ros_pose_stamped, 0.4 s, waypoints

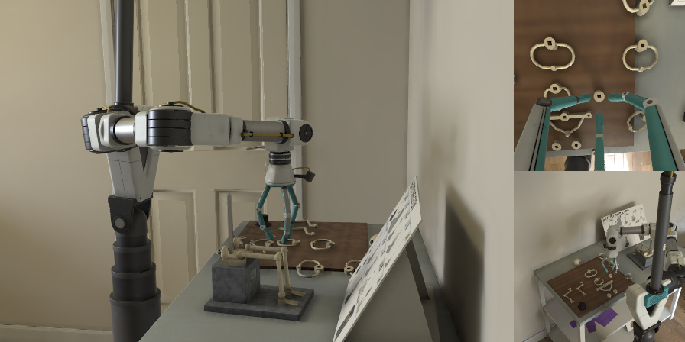R 528 -122 63, 0 0 -100, -48 -88 0, 40, tips 0 -26 199, 22 13 199, -23 13 199. Camera 897 -1583 485, -28 95 -16, 96 28 -3
pose: {position: {x: 0.5283, y: -0.1221, z: 0.0632}, orientation: {x: 0.969, y: -0.247, z: -0.001, w: 0.001}}
gripper: {position: 0.0395}
thumb: {thumb_x: 0.0000, thumb_y: -0.0262, thumb_z: 0.1991}
index: {index_x: 0.0225, index_y: 0.0134, index_z: 0.1995}
middle: {middle_x: -0.0225, middle_y: 0.0133, middle_z: 0.1993}

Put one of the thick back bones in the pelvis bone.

pose: {position: {x: 0.5279, y: -0.1214, z: 0.0196}, orientation: {x: 0.969, y: -0.247, z: -0.001, w: 0.002}}
gripper: {position: 0.0402}
index: {index_x: 0.0224, index_y: 0.0135, index_z: 0.1995}
middle: {middle_x: -0.0225, middle_y: 0.0130, middle_z: 0.1992}
